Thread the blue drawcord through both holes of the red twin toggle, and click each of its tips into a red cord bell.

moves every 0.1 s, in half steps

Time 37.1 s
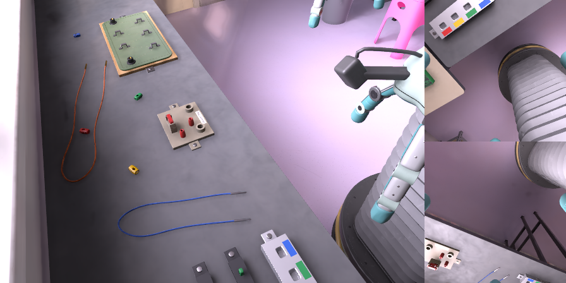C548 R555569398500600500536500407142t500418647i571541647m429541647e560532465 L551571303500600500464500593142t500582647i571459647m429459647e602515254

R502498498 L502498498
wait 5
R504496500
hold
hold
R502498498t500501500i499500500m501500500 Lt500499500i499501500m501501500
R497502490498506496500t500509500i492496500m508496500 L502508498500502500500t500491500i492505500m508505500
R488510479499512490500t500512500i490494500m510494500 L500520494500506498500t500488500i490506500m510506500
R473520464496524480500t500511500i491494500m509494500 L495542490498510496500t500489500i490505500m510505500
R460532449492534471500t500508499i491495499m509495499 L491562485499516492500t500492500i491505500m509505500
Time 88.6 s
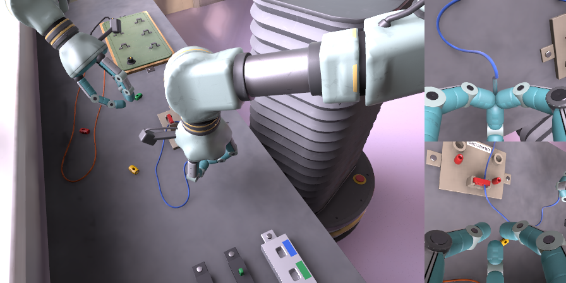C548 R445600374555581478502472404013t500485647i512507647m488507646e440562453 L487615342494597524443477579001t500509632i507496632m493496632e558541317

L417486606526496522500
L417490604526496522500
L422492602524496522500
L424492594520496520500
L435492587517498515500m503501498
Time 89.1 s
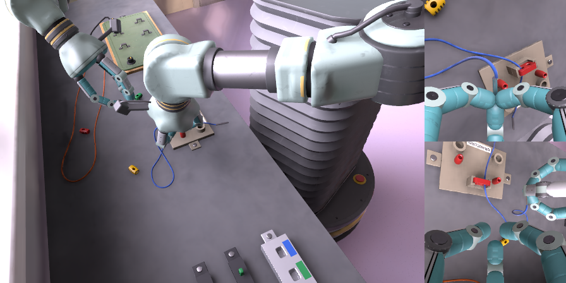C548 R445600374555581478502472404013t500485647i512507647m488507646e440562453 L469613364480589541446455571001t500509632i507496632m493496632e550549324

L444492574511498511500
L459492557
L473494540
L486494523
L495496512
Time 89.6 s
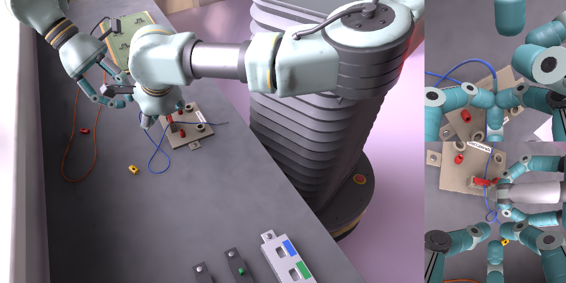C548 R445600375555581478502472404013t500485647i512507647m488507646e440562452 L460612375475586545448449569001t500509632i507495632m493496632e543552331

L500496504
hold
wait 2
R506500500
R508506499500498500500
R514514497500498498500
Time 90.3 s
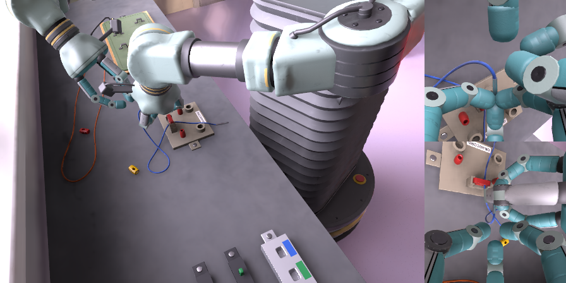C548 R446601374555581478502472404013t500485647i512507647m488507646e440562452 L460612376475586545448449569001t500509632i507495632m493496632e542552331

R520520498502498496500
R526526496502498496500
R528530496502498496500e513530487
R528528496500498496500
R524522498
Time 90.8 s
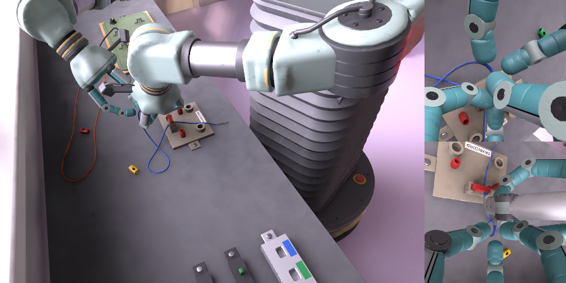C548 R450606374558579480503473404013t500485647i512507647m488507646e442567451 L460612376475586545448449569001t500509632i507495632m493496632e542552331

R518514499
R514508499
hold
hold
hold
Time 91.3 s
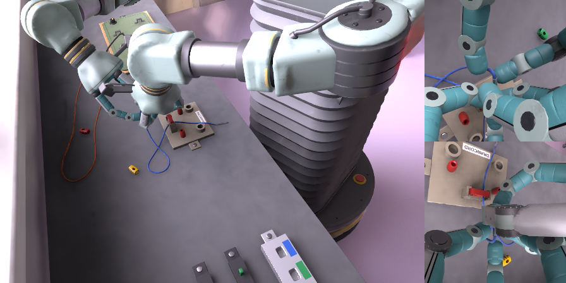C548 R452609373558579480503473404013t500485647i512507647m488507646e443569451 L460612376475586545448449569001t500509632i507495632m493496632e542552331

hold
Rt500502499i498499499m501499499
Rt500505498i494497497m505497497
Rt500501500i499499500m501500500 Lt500496497i495503496m503501499
Rt500503499i496498498m504498499
Rt500505497i493496496m506496497 Li496503497m504502497
Rt500508496i490494494m509495495
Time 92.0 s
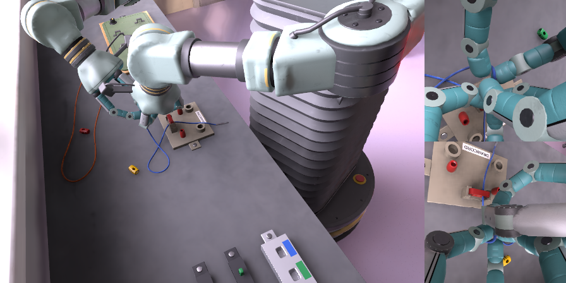C548 R452609373558579480503473404004t500489645i509505645m492505645e443569451 L460612376475586545448449569001t500509632i507495632m493496633e542552331

Rt500504498i495497497m504498498
hold
Rm502499499
Ri495496498
Ri495496497
Rt500504498
Ri494496497m503498498
Rt500505498
Rm504498498 Lt500497498i497503498m503501498
Ri494496496 Lt500499499i499501499m501501499
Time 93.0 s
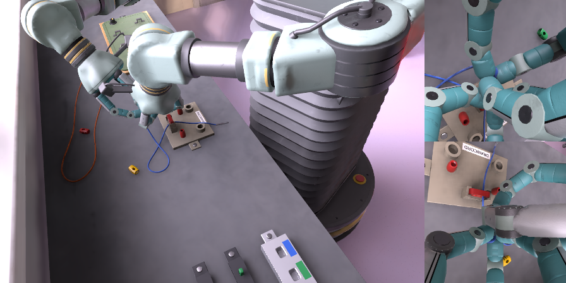C548 R452609373558579480503473404001t500490645i507505645m494503643e443569451 L460612376475586545448449569001t500509632i507495632m493496632e542552332

Lt500501500i501500500m499500500
Rt500506498i493495496 Lt500502500i502499500m498499500
Lt500504500i503498500m497498500
Lt500505500i504497500m496497500
Rt500506497m505497498 Lt500503500
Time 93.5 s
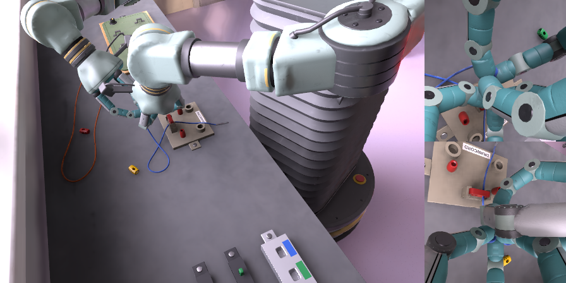C548 R452609373558579480503473404000t500491646i507505645m495503644e443569451 L460612376475586545448449569008t500513632i510494632m491495632e542552331

hold
R504498500 Lm498499500
L508494501
Rt500504498i495495497m502498498 L514492499
L522490498
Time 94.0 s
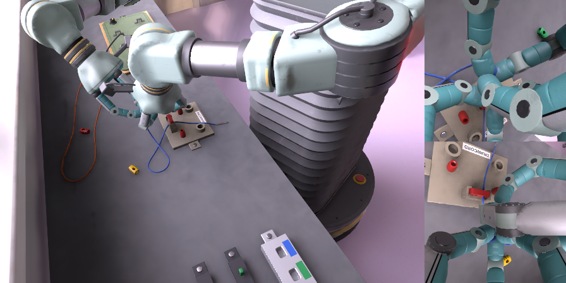C548 R452609373558579480503473404000t500491646i507506645m495503644e443569451 L460612376475586545448449569012t500514632i512492633m488493632e543552331

L530488498500498502500
L536488499496492504500
R502498500502500500500 L538492503492488505500
R504504502504498498500 L535498509487480507500e530498474
R504510502508498497500 L533506517483474511500
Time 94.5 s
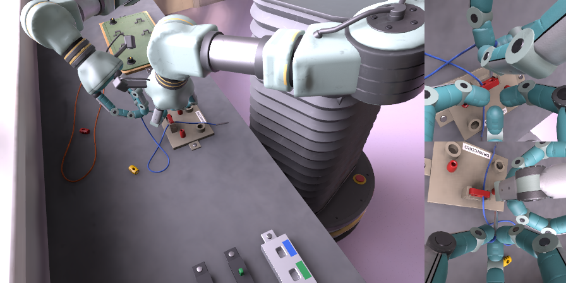C548 R452609373558579480503474404000t500490646i507505645m495503644e443569451 L466611376470587540445451567013t500514632i512492633m488493632e548550325

R504520504514496495500 L528510522481468512500
R504528504521494492500 L526514524479464516500
R504538504527492490500 L524516526479462516500
R506542504529492488500 L524516526479462516500
R506540504527492488500 L520514526481466516500
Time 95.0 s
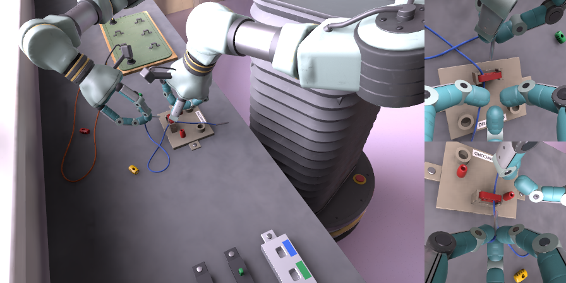C548 R453616374564577494506488401000t500490646i507505645m495503644e444567442 L471614380455587517434454560013t500514632i512492633m488493632e550550324

R506534504525494490500 L516512521483470515500
R504524504519496493500 L513508517487478511500
R504516504512496497500 L509504513491484507500
R504506502508498499500 L507502507496490506500
R504502502
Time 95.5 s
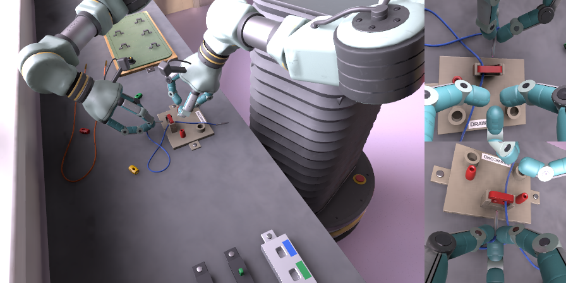C548 R453621375568573506509500400000t500490646i507505645m495503644e447566433 L473616382447585502429454553013t500514632i512492633m488493632e546551327

hold
hold
hold
R506496502498498500500
R508496503496494498500
R510496503494492498500
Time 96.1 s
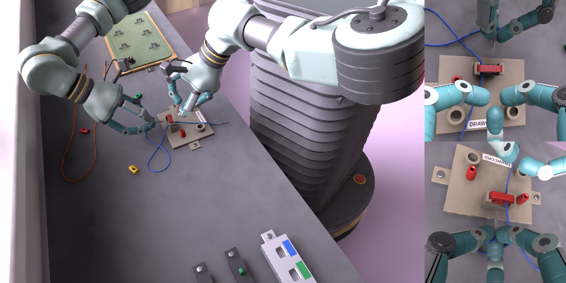C548 R453621375568573507510500401000t500490646i507505645m495503644e448566432 L473617383446584501429453552013t500514632i512492633m488493632e546552327

R512496503494488496500
R514496505494488496500
R515496507494488496500
R517496507494492498500
R519498510496494498500
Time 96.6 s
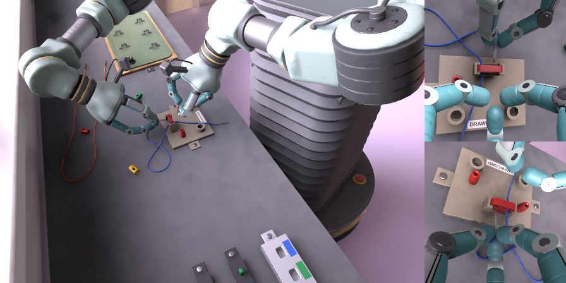C548 R455621376570571509518496402000t500490646i507505645m495503644e448566432 L473617382446584501429453553013t500514632i512492633m488493632e546552327

R521500510
R521502510
R521502510
R521502508
R517500507
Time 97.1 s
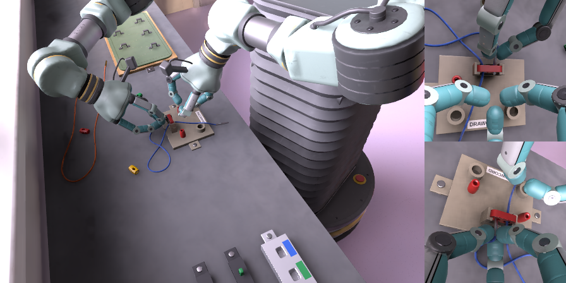C548 R458622378570571510519495402000t500490646i507505645m495503644e447568435 L473617383446584501429453553013t500514632i512492633m488493632e546552327

hold
R510498505
hold
hold
Rt500505498i493494496m504497498
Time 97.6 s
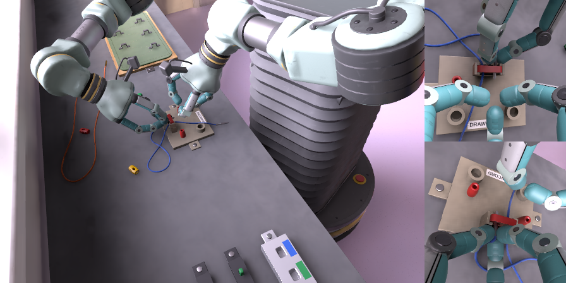C548 R460622378570571510519495402000t500491645i507506645m495503644e447569437 L473617382446584501429453552013t500514632i512492633m488493632e546552327

Rt500506497i492494495m505496497
Rt500507497m506496497
Rt500506497i493494495m505497497
Rt500501499i498497498m499500500
Rt500496501i504500501m494503503
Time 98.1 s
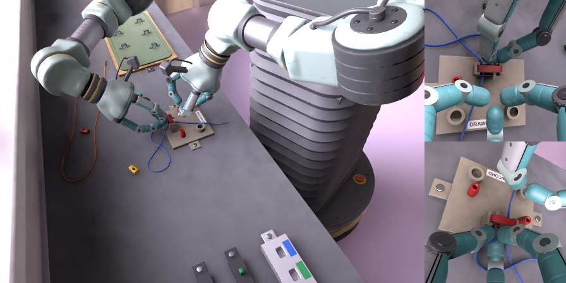C548 R460622378570571510519495402001t500491645i507506645m495504644e447569437 L473617382446584501429453553013t500514632i512492633m488493632e546552327

Rt500494501i506501501m492504503
Rt500494502
Rt500493502i505501501
R504498500t500493503i503501501
R504500500498498500500t500492503
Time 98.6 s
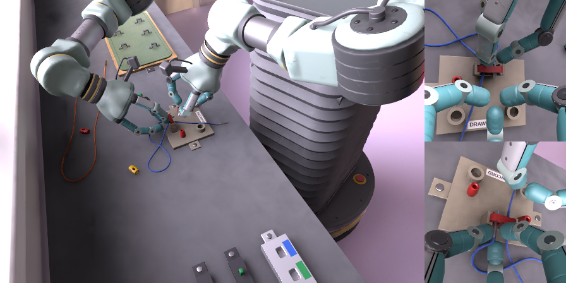C548 R459622378570571510519495402012t500488645i512507646m487507647e447569437 L473617382446584501429453552013t500514632i512492633m488493632e546552327

R502502500496496500500t500493503
R498504498494492500500t500493503
R494508498492492499500
R492508495492490499500i499500500
R492506497492492499500t500503499
